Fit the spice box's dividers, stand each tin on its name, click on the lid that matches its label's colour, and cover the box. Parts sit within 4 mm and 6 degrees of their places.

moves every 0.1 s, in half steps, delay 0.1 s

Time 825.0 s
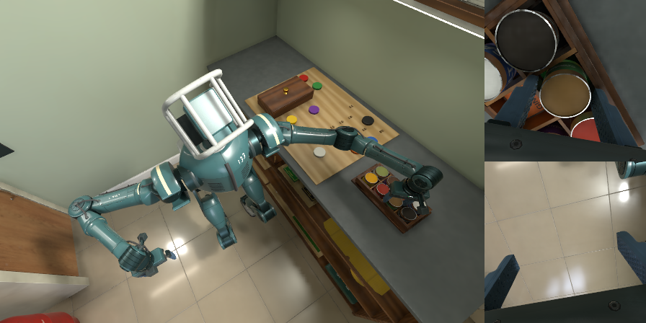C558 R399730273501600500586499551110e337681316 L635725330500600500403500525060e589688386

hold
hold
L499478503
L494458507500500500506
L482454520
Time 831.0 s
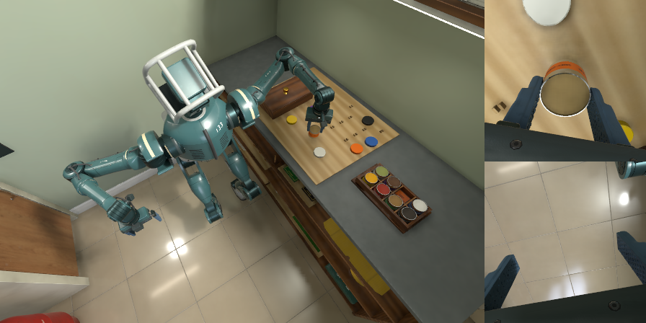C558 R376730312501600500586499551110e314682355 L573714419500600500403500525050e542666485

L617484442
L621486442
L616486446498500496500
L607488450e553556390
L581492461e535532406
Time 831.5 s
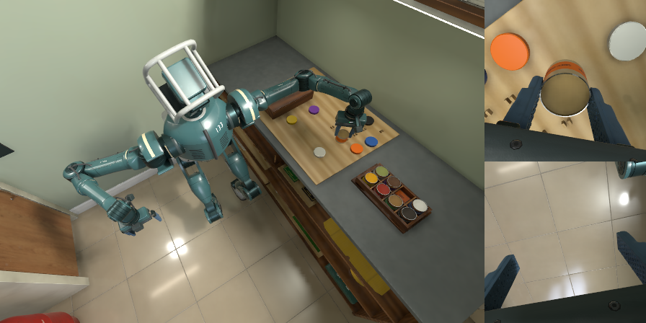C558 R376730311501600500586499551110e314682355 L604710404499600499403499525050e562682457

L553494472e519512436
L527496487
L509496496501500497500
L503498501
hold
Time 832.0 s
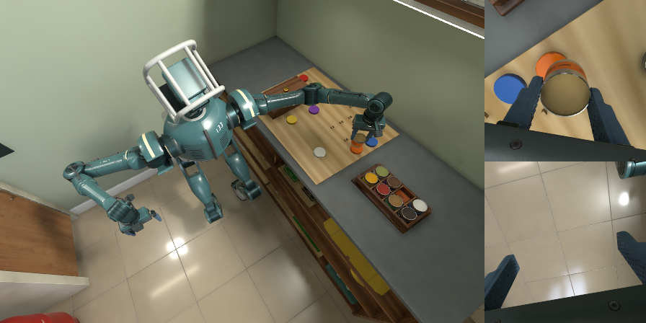C558 R376730311501600500586499551110e314682355 L613709399500600500403500525050e564684448

B501500500
B507500500
B518500500
B530499500
B540499500
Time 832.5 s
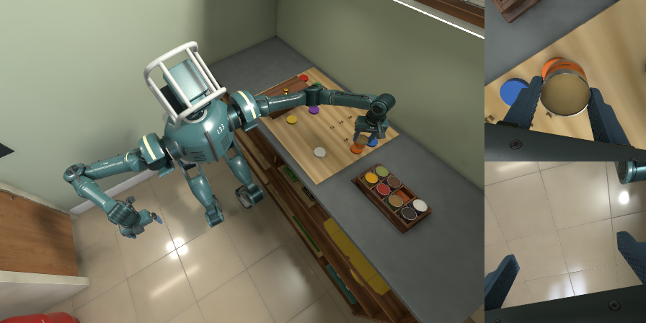C558 R380729303501600500586499551110e317682349 L618709391501600500403501525050e568684441

B549499500
B557499500
B561499500
B563499500
B563499500
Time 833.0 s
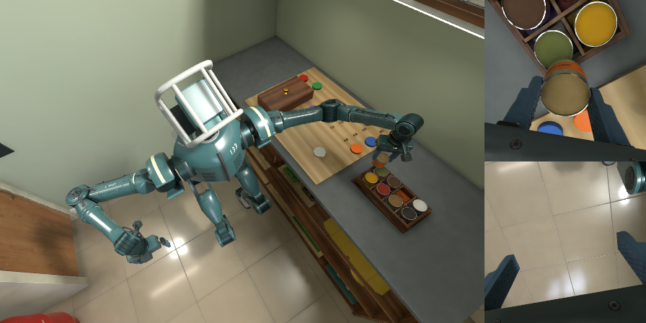C558 R394730278501600500586499551110e333682322 L632709365500600500403501525050e583684414

B560499500
B554499500
B546499500
B537499500
B526500500
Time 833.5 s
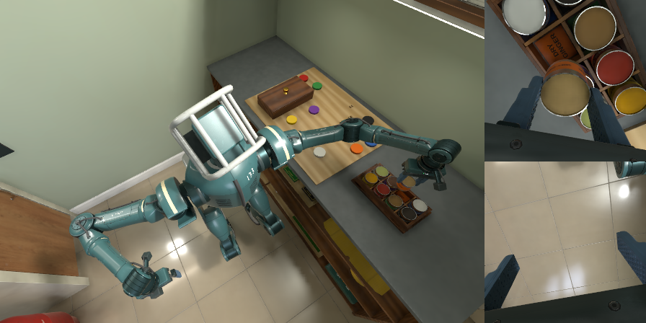C558 R409730252501600500586499551110e346682297 L647709339500600500403500525050e597684389

B514500500
hold
hold
hold
hold
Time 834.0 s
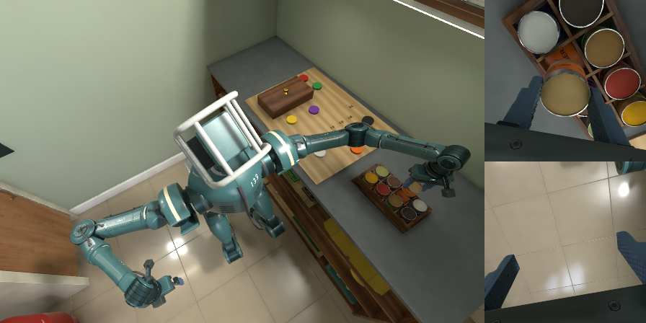C558 R410730250501600500586499551110e348682294 L648709337500600500403501525050e598684386

hold
hold
L501516497
L502534495
L501542497
L500542500
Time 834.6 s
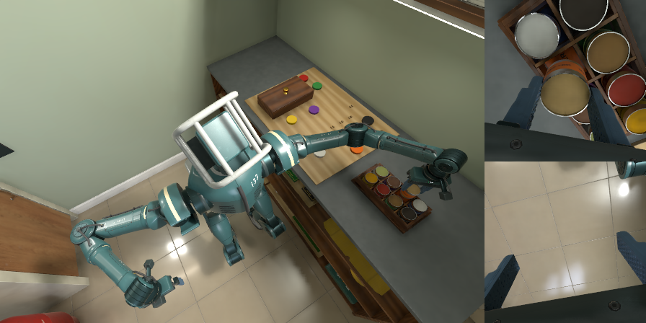C558 R410730250501600500586499551110e348682294 L648716337500600500403501525050e598685388

L500540500
L501538502
L500530500
L500520500500500500510
L500510500
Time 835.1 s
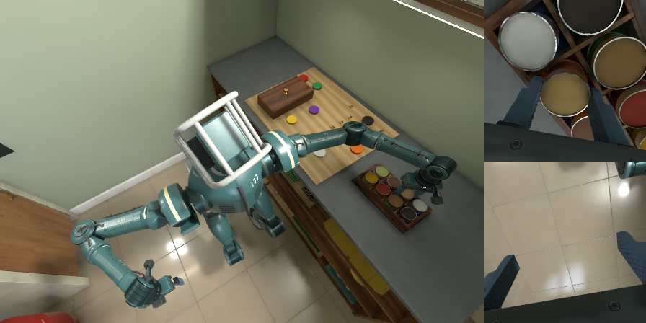C558 R410730250501600500586499551110e348682294 L648724337501600500403501525050e597686390

hold
hold
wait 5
L498500501
hold
hold
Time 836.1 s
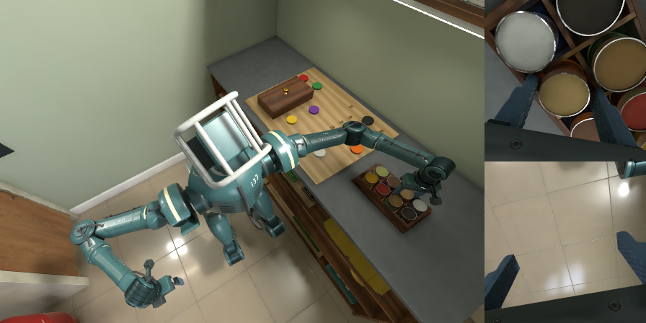C558 R410730250501600500586499551110e348682294 L648725337501600500403501525060e597686391

hold
L500480504
L496460510500500500512
L488456524
L478466546
L462484578
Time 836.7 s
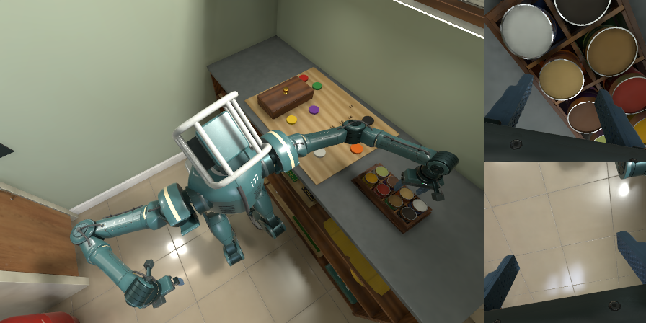C558 R410730250501600500586499551110e348682294 L645716343501600500403501525072e596683396

L450498605
L442504618e420414617
L439506622e409424601
L439508622e405440586
L442508618
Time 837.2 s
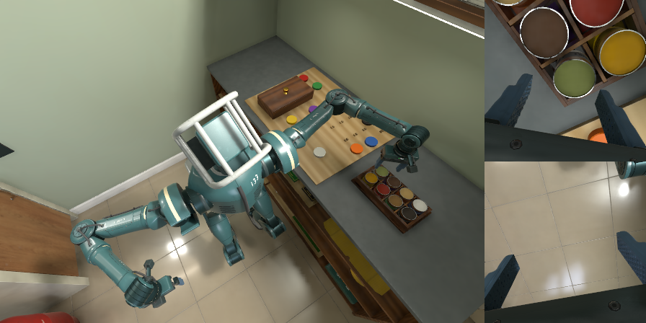C558 R410730250501600500586499551110e348682294 L630717374501600500403501525072e574663425

L445508615
L448506605
L461504579
L475502551501500502500
L487502527
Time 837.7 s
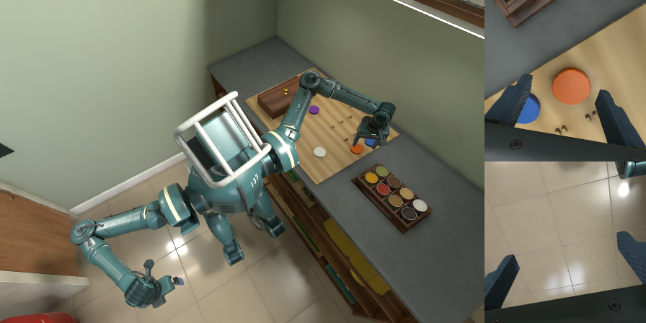C558 R410730250501600500586499551110e348682294 L619718398501600499403501525072e553657437

hold
hold
hold
L503522503
L504544505
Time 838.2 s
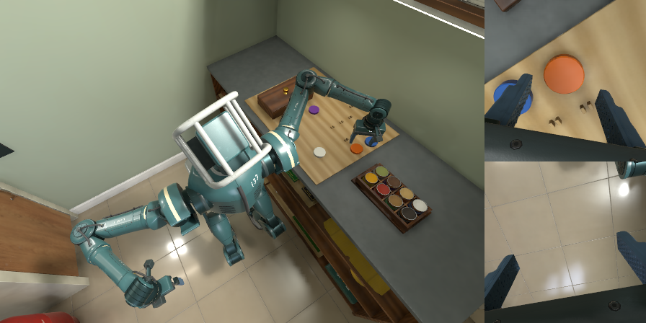C558 R410730250501600500586499551110e348682294 L618719400501600500403501525072e553657437

L505552502
L503548501e509516501
L500538500
L500526500500500500470
L500512500
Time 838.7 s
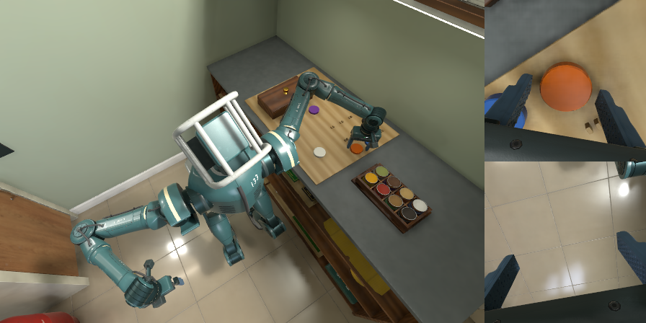C558 R410730250501600500586499551110e348682294 L619732401500600500403500525072e555660437

hold
hold
hold
hold
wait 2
L500478500
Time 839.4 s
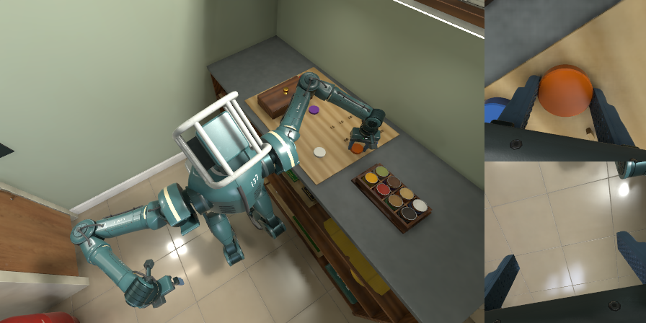C558 R410730250501600500586499551110e348682294 L619732401500600500403500525056e555660437

L502454499
L501440497
L504440490
L513448473
L524460453
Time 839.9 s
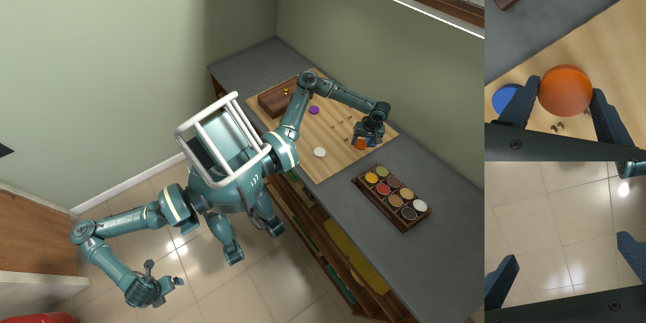C558 R410730250501600500586499551110e348682294 L620719399500600500403501525056e555657436

L538476422e566512467
L550490395
L557498384
L559498383
L558498382
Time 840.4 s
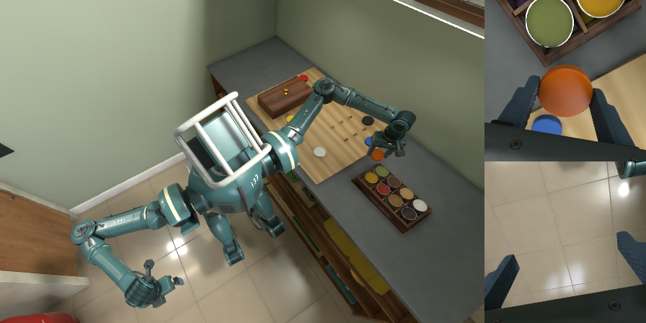C558 R410730250501600500586499551110e348682294 L632714373500600500403500525056e578664421

L558498382
L556498389
L552500399e561584380
L539498421e536546403
L526494446e519520434
